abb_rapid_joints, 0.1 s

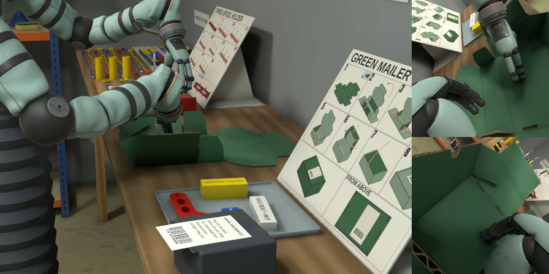R joints 30 25 -38 91 81 -76 -26, 427 -49 12, 12 2 -99, 9 100 3, 81, tips 12 -11 103, 17 85 105, 2 86 104. L joints 41 33 -30 97 93 -100 13, 466 113 131, -9 9 -99, -43 90 12, 50, tips 13 -10 104, 18 -73 105, 4 -72 105. Torso joints 350. Base. Camera 284 -1376 446, 16 94 -29, 99 -17 0
T_ROB_R: MoveAbsJ [30.1,25.2,-38.4,91.2,80.6,-75.6,-25.9], vmax, fine, tool0;
T_ROB_R: g_MoveTo 80.6;
T_ROB_R: Set_thumb [12.3,-11.2,102.9];
T_ROB_R: Set_index [16.7,85.1,105.4];
T_ROB_R: Set_middle [2.3,85.7,104.1];
T_ROB_L: MoveAbsJ [41.3,32.9,-29.8,96.9,93.4,-99.9,12.6], vmax, fine, tool0;
T_ROB_L: g_MoveTo 49.9;
T_ROB_L: Set_thumb [12.8,-10.0,104.3];
T_ROB_L: Set_index [17.9,-73.2,105.3];
T_ROB_L: Set_middle [3.6,-71.7,105.2];
Set_torso [349.5];
Set_base [0.0,0.0,0.0];

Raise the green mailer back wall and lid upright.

T_ROB_R: MoveAbsJ [30.5,24.3,-39.3,88.6,79.8,-75.9,-26.2], vmax, fine, tool0;
T_ROB_R: g_MoveTo 80.3;
T_ROB_R: Set_thumb [12.7,-8.8,104.1];
T_ROB_R: Set_index [17.5,86.7,105.0];
T_ROB_R: Set_middle [3.2,87.8,105.4];
T_ROB_L: MoveAbsJ [54.4,25.8,-34.2,71.2,102.3,-107.9,-4.1], vmax, fine, tool0;
T_ROB_L: g_MoveTo 32.9;
T_ROB_L: Set_thumb [12.8,-16.0,104.3];
T_ROB_L: Set_index [17.9,-61.3,105.3];
T_ROB_L: Set_middle [3.6,-60.7,105.2];
